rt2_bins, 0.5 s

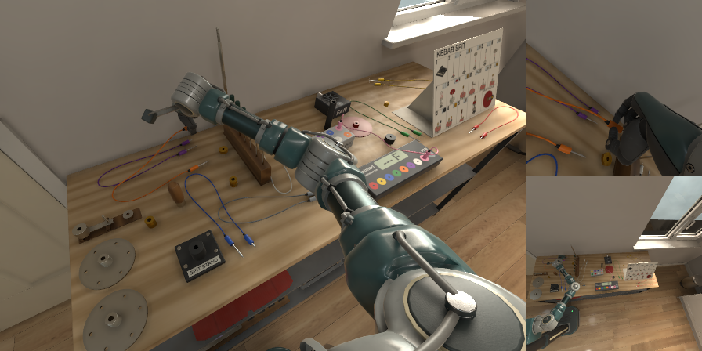R 738 -147 136, 15 -8 -99, 99 4 14, 0, tips 18 35 105, 19 56 108, 6 45 63, -10 42 56, -22 41 51. Base. Camera 121 -43 595, 56 -33 -76, -51 -86 0

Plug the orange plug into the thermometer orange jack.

0 124 127 181 119 110 130 255 128 128 128 128 128 128 128 128 128 128 128 128 128 128 128 128 128 128
